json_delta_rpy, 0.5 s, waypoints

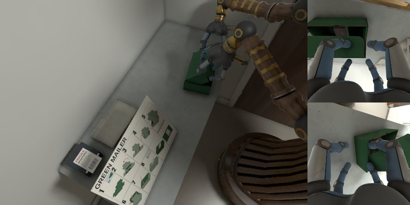R 695 -207 69, -20 61 -77, 53 73 44, 88, tips 0 -54 179, 54 0 179, 0 54 179, -54 0 179. L 612 12 175, 34 12 -93, -86 44 -25, 76, tips 0 48 179, 47 1 179, 0 -48 179, -48 0 179. Base. Camera 387 660 972, 36 -36 -86, -79 -61 -7

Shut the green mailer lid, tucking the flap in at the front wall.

{"right": {"position": {"x": -0.8, "y": 1.0, "z": -9.7}, "rotation": {"roll": -1.6, "pitch": -0.5, "yaw": 0.3}, "thumb": {"thumb_x": 0.0, "thumb_y": -0.2, "thumb_z": 0.1}, "index": {"index_x": -16.9, "index_y": -7.0, "index_z": -4.0}, "middle": {"middle_x": -3.3, "middle_y": 0.1, "middle_z": 1.0}, "ring": {"ring_x": 0.7, "ring_y": 0.2, "ring_z": 0.1}}, "left": {"position": {"x": 0.8, "y": -0.5, "z": -44.5}, "rotation": {"roll": 0.6, "pitch": -1.2, "yaw": -0.2}, "thumb": {"thumb_x": 0.0, "thumb_y": -0.1, "thumb_z": -0.5}, "index": {"index_x": 0.4, "index_y": -0.8, "index_z": 0.2}, "middle": {"middle_x": -0.1, "middle_y": 0.6, "middle_z": -0.3}, "ring": {"ring_x": 0.6, "ring_y": -0.3, "ring_z": -0.1}}, "base": {"forward": 0.1, "left": 0.0, "turn_left": 0.0}}
